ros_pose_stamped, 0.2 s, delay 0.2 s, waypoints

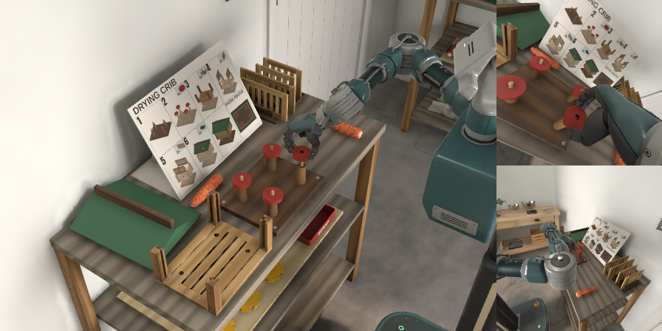R 486 5 954, 0 1 -100, 100 0 0, 45, tips 16 16 124, 24 77 125, 6 77 125, -10 43 56, -22 42 51. Base. Camera -125 1113 2063, 43 -60 -68, -82 -57 -2
pose: {position: {x: 0.4865, y: 0.0054, z: 0.9535}, orientation: {x: -0.707, y: -0.707, z: -0.002, w: 0.002}}
gripper: {position: 0.0453}
thumb: {thumb_x: 0.0157, thumb_y: 0.0164, thumb_z: 0.1241}
index: {index_x: 0.0237, index_y: 0.0770, index_z: 0.1252}
middle: {middle_x: 0.0064, middle_y: 0.0765, middle_z: 0.1249}
ring: {ring_x: -0.0100, ring_y: 0.0432, ring_z: 0.0558}
little: {little_x: -0.0217, little_y: 0.0416, little_z: 0.0512}
base: {forward: 0.0000, left: 0.0000, turn_left: 0.000}

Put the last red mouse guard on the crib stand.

pose: {position: {x: 0.4858, y: 0.0049, z: 0.9496}, orientation: {x: -0.706, y: -0.708, z: -0.002, w: 0.004}}
gripper: {position: 0.0307}
thumb: {thumb_x: 0.0153, thumb_y: 0.0289, thumb_z: 0.1222}
index: {index_x: 0.0233, index_y: 0.0707, index_z: 0.1243}
middle: {middle_x: 0.0062, middle_y: 0.0705, middle_z: 0.1233}
ring: {ring_x: -0.0104, ring_y: 0.0426, ring_z: 0.0560}
little: {little_x: -0.0212, little_y: 0.0412, little_z: 0.0516}
base: {forward: 0.0000, left: 0.0001, turn_left: 0.000}
